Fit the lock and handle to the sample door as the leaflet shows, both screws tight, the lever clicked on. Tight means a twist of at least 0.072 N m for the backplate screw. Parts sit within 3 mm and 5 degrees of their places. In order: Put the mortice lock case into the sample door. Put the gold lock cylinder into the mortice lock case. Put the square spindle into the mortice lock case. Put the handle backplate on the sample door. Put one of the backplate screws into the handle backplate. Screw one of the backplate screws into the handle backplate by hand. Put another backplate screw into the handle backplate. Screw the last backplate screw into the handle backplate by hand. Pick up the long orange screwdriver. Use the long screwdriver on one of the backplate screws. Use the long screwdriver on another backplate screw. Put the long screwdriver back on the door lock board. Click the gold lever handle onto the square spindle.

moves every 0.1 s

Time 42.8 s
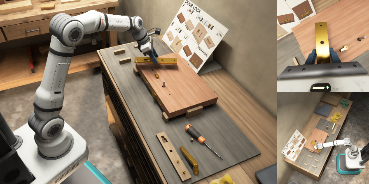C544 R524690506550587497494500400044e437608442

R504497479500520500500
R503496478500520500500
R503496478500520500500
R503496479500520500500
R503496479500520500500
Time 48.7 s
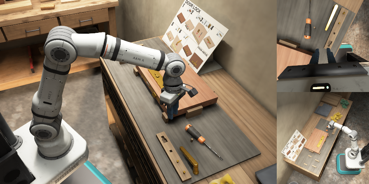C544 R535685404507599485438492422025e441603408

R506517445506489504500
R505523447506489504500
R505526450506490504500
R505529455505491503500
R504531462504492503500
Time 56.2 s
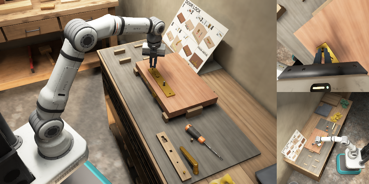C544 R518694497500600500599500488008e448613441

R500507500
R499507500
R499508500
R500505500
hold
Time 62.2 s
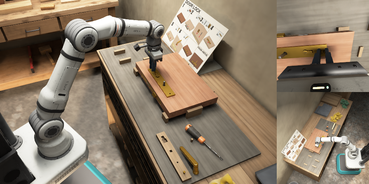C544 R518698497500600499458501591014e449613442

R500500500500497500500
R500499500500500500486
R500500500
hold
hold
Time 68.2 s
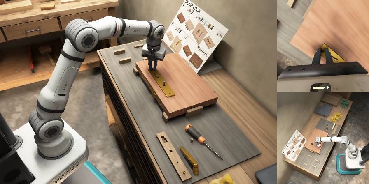C544 R518698497499600500593500464014e449613442

R500499499500440499500
R500499499500439500500
R500500500500439500500
R500500500500440500500
R499500500500440500500
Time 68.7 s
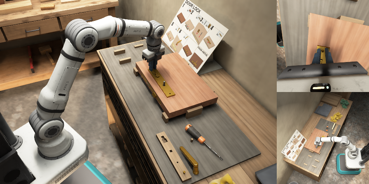C544 R518698497500600500571500570014e449613441

R500499500500440500500
R500500500500439500500
R500500500500439500500
R500500500500440500500
R500500500500455500500
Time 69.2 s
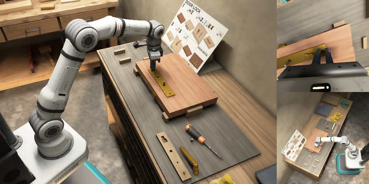C544 R518698497500600499485501599014e449613442

R500499500500477500500
hold
R500500500501499500486
hold
hold
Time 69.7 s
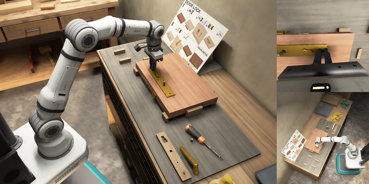C544 R518698497500600500455500590009e449613441

hold
hold
R500499499500515500500
R500499499500537500500
R500499499499554500500
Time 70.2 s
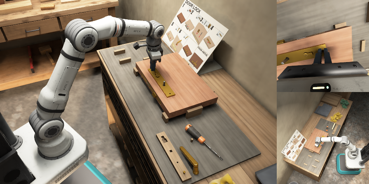C544 R518698497500600500476500597008e449613441

R500499499499560500500
R500499499500560500500
R500499499500560500500
R500499499500560500500
R500499500500561500500
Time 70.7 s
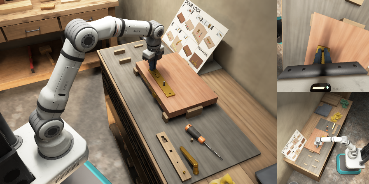C544 R518698497500600500579500562008e449613441

R500499500500561500500
R500499500500560501500
R500499500500560501500
R500499500500561500500
R500499500500561500500
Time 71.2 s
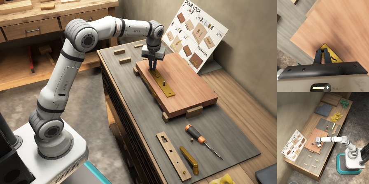C544 R518698497500600500593500462008e449613441

R500499500500560500500
R500499500500560500500
R501499500500560500500
R501499500500561500500
R501499500500561500500
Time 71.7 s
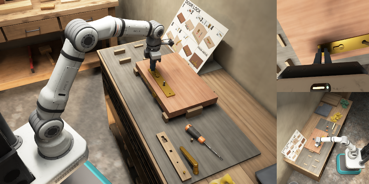C544 R518698497500600500524500403008e449613442

R501499500500560500500
R501499499501560500500
R501499499500561500500
R501499499500561500500
R501499499500560500500
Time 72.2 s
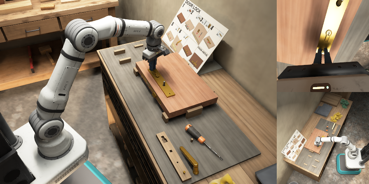C544 R518698497500600500421500438008e449613441

R501499499500560499500
R500499499500561500500
R500499499500561500500
R500499499500560500500
R500499499499560500500
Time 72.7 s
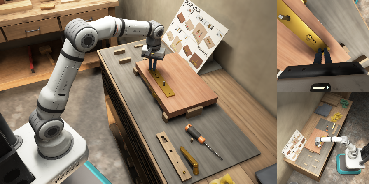C544 R518698497500600500407500537008e449613441

R500499499500546500500
R500499499500524500500
hold
hold
R500499499500499500514
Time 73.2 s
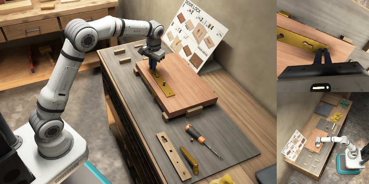C544 R518698497500600500423500564008e449613441

R500499499500499500506
hold
R500500500
hold
hold
hold
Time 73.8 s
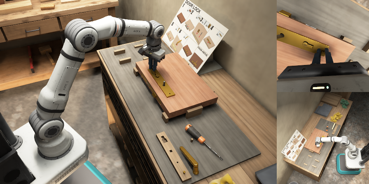C544 R518698497500600500423500564014e449613441

R500500500500486500500
R500500500500463500500
R500500500500446500500
R500499500500440500500
R500499500500440500500
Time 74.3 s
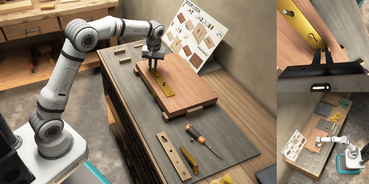C544 R518698497500600500400500506014e449613441

R500500500500440499500
R500500500500440499500
R499500500500439500500
R500500499500439500500
R500500499500440500500
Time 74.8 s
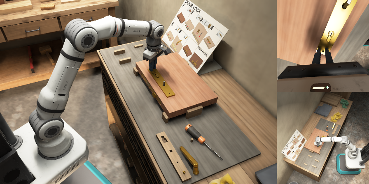C544 R518698497500600500437500423014e449613441

R500499500500440500500
R500500500500440500500
R500500500500439500500
R500500499500439499500
R500499500500440499500
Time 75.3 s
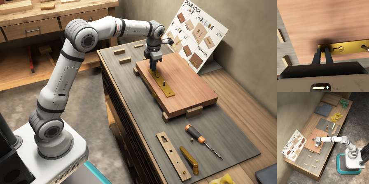C544 R518698497500600500545500411014e449613441

R499499500500440500500
R500500500500440500500
R500500500500439500500
R500500500500439499500
R500499500500439499500
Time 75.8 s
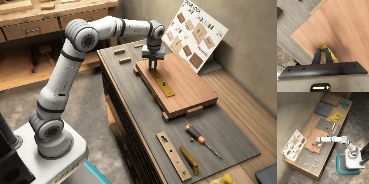C544 R518698497500600500600500494014e449613441

R500500500500440500500
R500500500500440500500
R500500500500440500500
R500499500500440499500
R500499500500440499500
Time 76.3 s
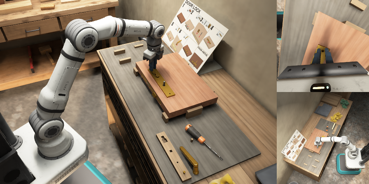C544 R518698497500600500556500583014e449613441

R500500500500439499500
R499500499500439500500
R499500499500440500500
R500500500500454500500
R500500500500477500500
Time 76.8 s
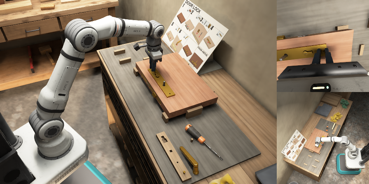C544 R518698497500600500461500592014e449613441

R500500500500494500500
R500499500500500500486
hold
R500500500
hold
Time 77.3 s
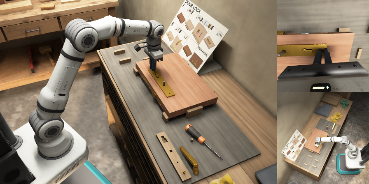C544 R518698497500600499456500590008e449613442

hold
R500500499500514500500
R500500499500537500500
R500500499500554500500
R500500499500560500500
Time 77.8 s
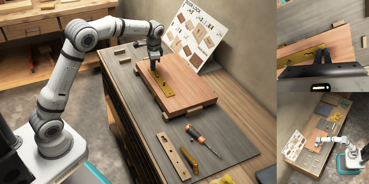C544 R518698497500600500497500600008e449613441

R500500499500560500500
R500500499500560500500
R500500499500560501500
R500500500500561501500
R500500500500561500500
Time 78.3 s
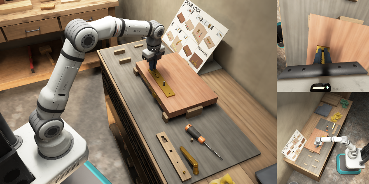C544 R518698497500600500579500562008e449613441

R500500500499560500500
R500500500500560500500
R500500500500560500500
R500500500500561500500
R500500500500561501500
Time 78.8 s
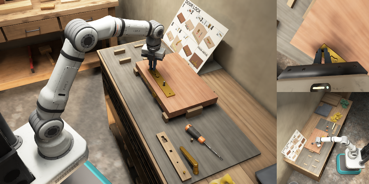C544 R518698497500600500588500453008e449613441

R500500500501561500500
R501500500500560500500
R501500500500560500500
R501500500500560500500
R501500500501561500500
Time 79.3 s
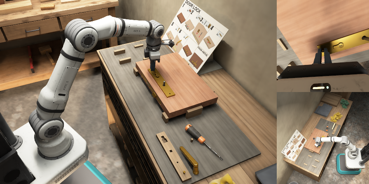C544 R518698497500600500514500401008e449613442

R501500499500561500500
R501500499500560500500
R501500499500560500500
R501500499500560500500
R501500499500561500500
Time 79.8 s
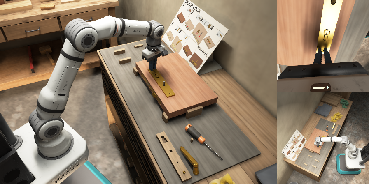C544 R518698497500600500415500447008e449613441

R501500499499561500500
R500500499499560500500
R500500499500560500500
R500500499500560499500
R500500499500546500500
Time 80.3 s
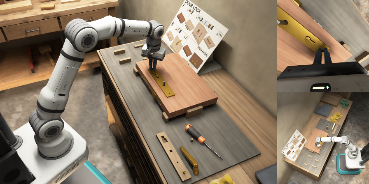C544 R518698497500600500412500547008e449613441

R500500499499524500500
hold
hold
R500500499500499500514
R500500499500499500506
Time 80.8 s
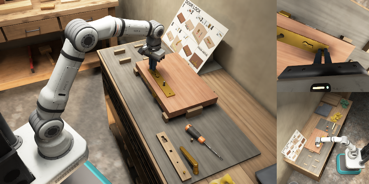C544 R518698497500600499423500564010e449613441

hold
R500500500500485500500
R500500500500463500500
R500500500500446500500
R500500500500441500500
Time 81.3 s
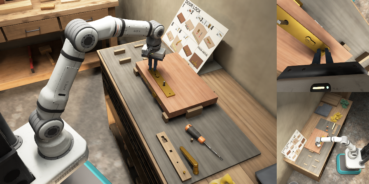C544 R518698497500600500407500536014e449613441

R500499500500440500500
R500499500500439500500
R500500500500439500500
R500500500500440500500
R500500500500440500500
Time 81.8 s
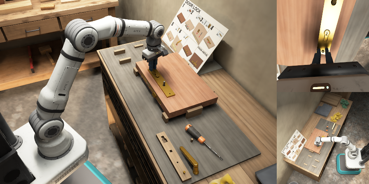C544 R518698497500600500429500430014e449613441

R500499500500440500500
R500500500500439500500
R500500500500439500500
R499500500500440500500
R499500500500440500500
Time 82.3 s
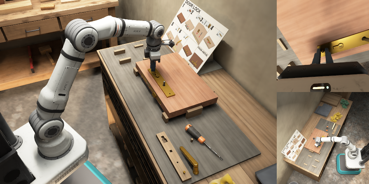C544 R518698497500600500525500403014e449613441

R500500500500440500500
R500500500500439500500
R500499500500439500500
R500500500500440500500
R500500500500440500500
